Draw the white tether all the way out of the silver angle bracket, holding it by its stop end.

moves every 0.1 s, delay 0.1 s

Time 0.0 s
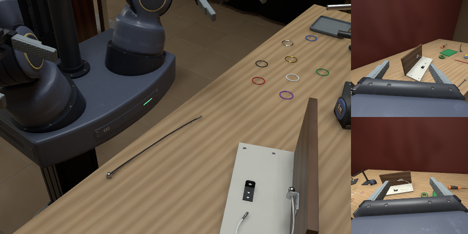C539 R448577366593514465465502406110e402520447 L534590452534518408407521470110e471514506

hold
L503502494502501500500
L507505485505503501500
L512509472509506501500
L515512460513508500500
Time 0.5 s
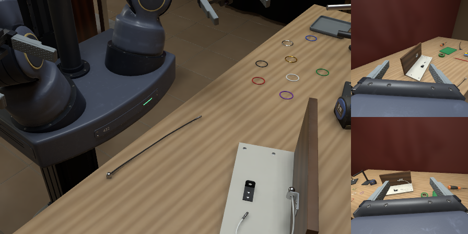C539 R448577366593513465465502406110e402520447 L537592445529524408406522476110e475514509

L515514453516509499500
L512515451517509498497
L507516450516509496500
L503516451515509494484
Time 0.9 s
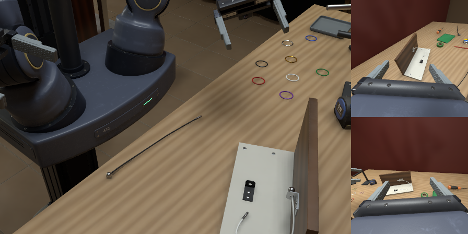C539 R448577366593514465465502406110e402520447 L542598425518545412404528495110e492516514

L500516452515509492500
L497517452515509491476
L494518453514507489500
L491518454512505487486e556520473
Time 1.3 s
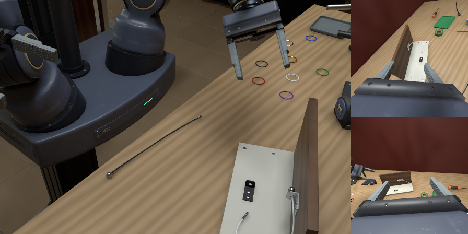C539 R448577366593514465465502406110e402520447 L541606404515560422409540514081e516521509

L489518458511504486500e552523466
L489518459510503484487e545523457
L489518463509501483500e533521449
L490517467508498483489e523520445
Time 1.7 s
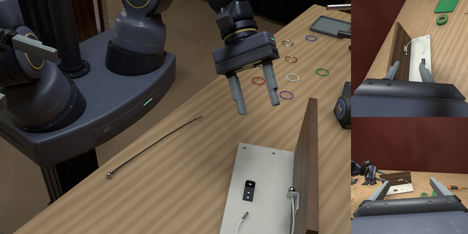C539 R448577366593514465465502406110e402520447 L537613389523567429419554524054e531528497

L492517471506496483500
L494516475505494482491
L497516479504493482500
L499515482503492483491
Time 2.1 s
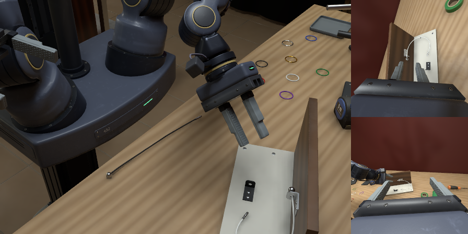C539 R448577366593514465465502406110e402521447 L534620377545564438433570525033e538537473

L501514486503491484500
L503513489502490485500
L505513491502488485500
L507512493501488485500
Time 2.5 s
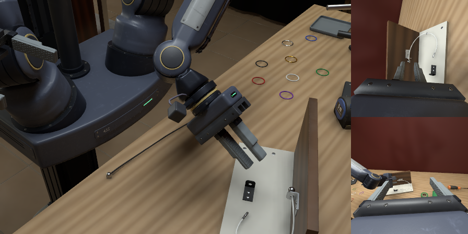C539 R448577366593514465465502406110e402521447 L535627371566554448448583519024e534544451

L508511495501487486500
L510511496501486487500
L510510498501487488500
L509509499500489489500
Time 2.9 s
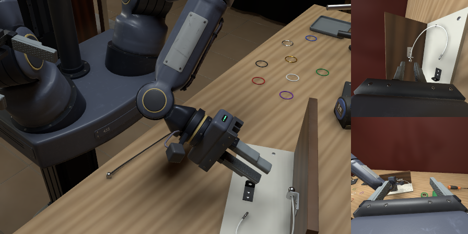C539 R448577365593514465465502406110e402521447 L539632368584539463462592512024e527553434

L507506500500492492500
L505504501500493494500
L503502502
hold
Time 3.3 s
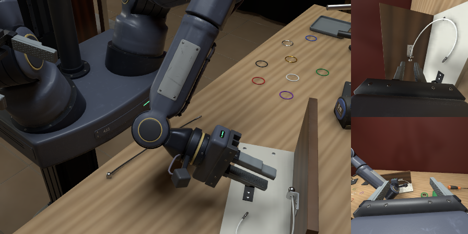C539 R448577365593514465465502406110e402521447 L542635368592529474472596508024e521561426

L501499501
hold
L500499501
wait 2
L499499502
hold
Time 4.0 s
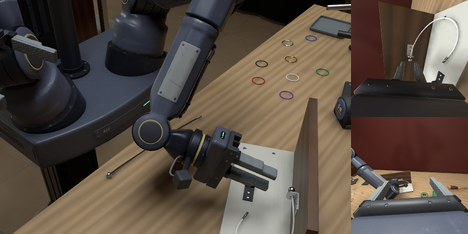C539 R448577365593514465465502406110e402521447 L542635368592529474472596508024e522561426

hold
L501499501
L507502500500499500500
L514505499499499499496
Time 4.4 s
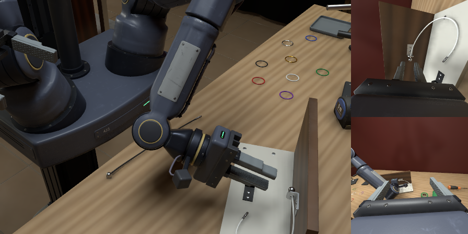C539 R448577365593514465465502406110e402521447 L542635368592529474472596508024e522561426

L517507498
L518506498
L515504498
L511503499
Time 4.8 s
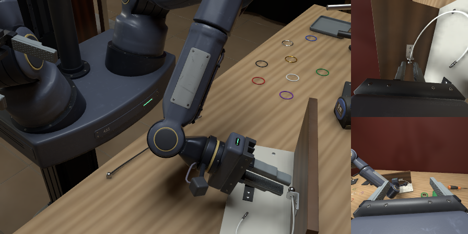C539 R448577365593514465465502406110e402521447 L550638366592529475472596507020e525564426

L507501499
L505500500
L502500500
hold
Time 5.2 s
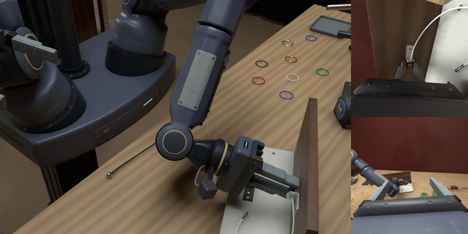C539 R448577365593514465465502406110e402521447 L553639366592529475472596507020e525564427

hold
L499499501500500500480
hold
hold
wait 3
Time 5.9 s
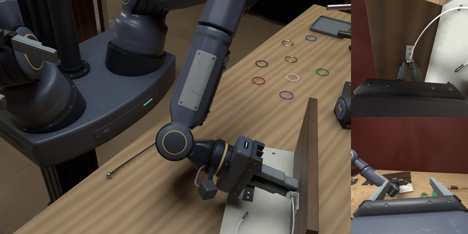C539 R448577365593514465465502406110e402521447 L553639366592529475472596507010e525564427

hold
hold
L501498507
L502495515
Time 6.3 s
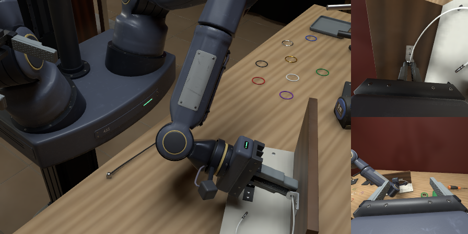C539 R448577365593514465465502406110e402521447 L553639366592529475472596507010e525564427

L503487524
L505479532
L508475539
L511474543e514471534
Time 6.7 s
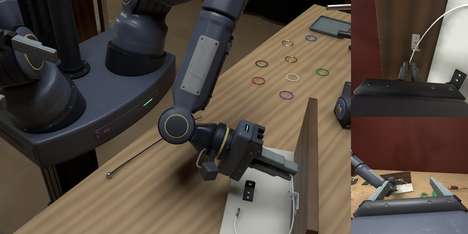C539 R448577365593514465465502406110e402521447 L555632377592529474472596507010e529554436

L512475546e513472537
L512476546
L512476547
L512476547
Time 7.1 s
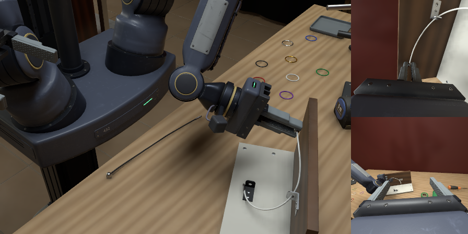C539 R448577366593514465465502406110e402520446 L559623393592529474472596507010e533545448

L513476547
L514477545
L513481538
L509486528
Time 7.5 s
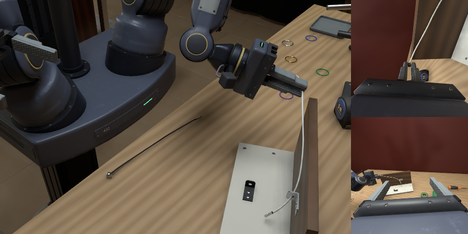C539 R448577366593514465465502406110e402520446 L565613413592529474472596507010e532533468

L507490519
L505492513500499500500
L503495509
L501496506
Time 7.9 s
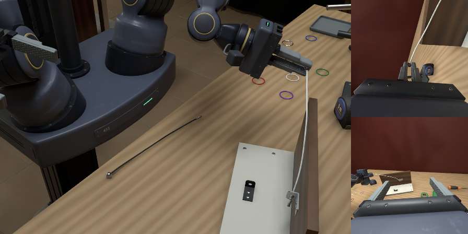C539 R448577366593514465465502406110e402520446 L568609422592529475472596507010e529528479

L500497504
L500498503
L500499502
hold
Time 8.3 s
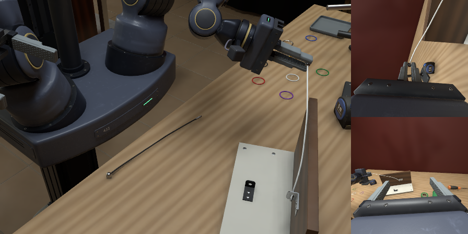C539 R448577366593514465465502406110e402520446 L569608424592529475472596507010e529527481

hold
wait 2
L498506508501500502500
L497513517501501505500
L496523526502501508500
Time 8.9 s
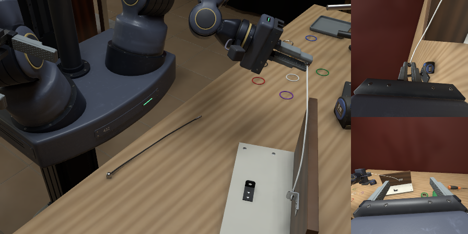C539 R448577366593514465465502406110e402520446 L568610426592531475470595508010e529527483

L495532530503500511500
L496538528503500512500
L496541525503500512500
L496544521503500512500
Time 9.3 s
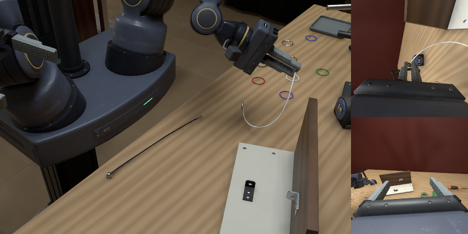C539 R448577366593514465465502406110e402520446 L567624437586545476456589512010e533529486

L496545518503500511500e526522498
L497545514503500510500
L498545510503501509500
L498538507
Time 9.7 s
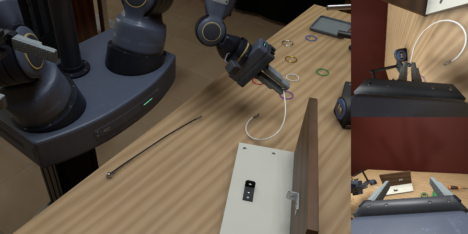C539 R448577366593514465465502406110e402520447 L566641444579558478444582515010e541537485

L499528505
L499518502
L499511501
L499504501
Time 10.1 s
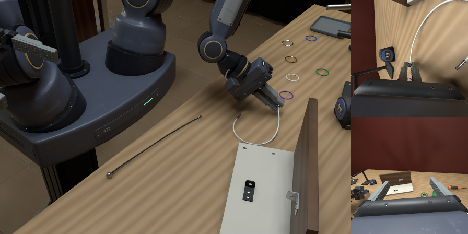C539 R448577366593514465465502406110e402520447 L566654446576561479441579517010e551550480

hold
hold
hold
hold
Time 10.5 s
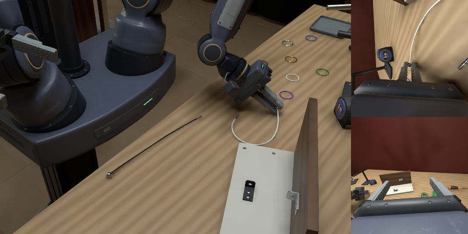C539 R448577366593514465465502406110e402520447 L566655446576561479441579517010e551550480

hold
L499499499
hold
hold
hold
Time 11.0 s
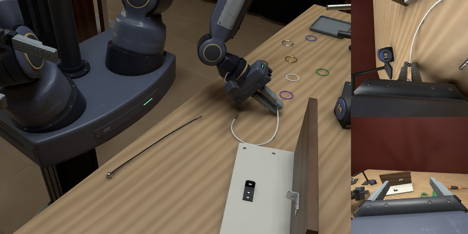C539 R448577366593514465465502406110e402520447 L566655446576561479441579517010e551550479

L500500500500500500510
hold
hold
hold
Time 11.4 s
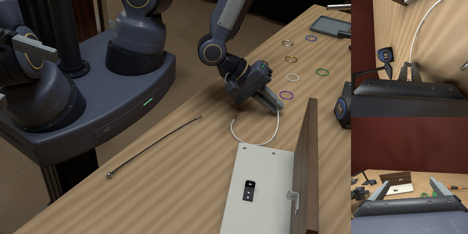C539 R448577366593514465465502406110e402520447 L566655446576562479441579517019e551550479

hold
hold
L498497501500500500504
L494493502
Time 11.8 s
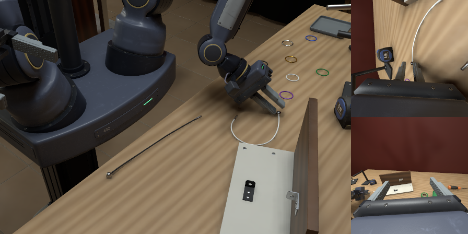C539 R448577366593514465465502406110e402520447 L566655446576562479441579517024e551550480

L488488503500500500512
L483483504
L482475505500500500509
L483467505
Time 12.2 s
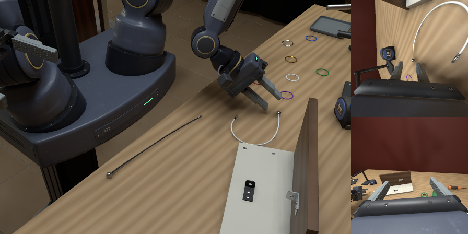C539 R448577366593514465465502406110e402520447 L560649447576562479441579517042e549546480

L486465504
L490469503
L494477501
L498488500
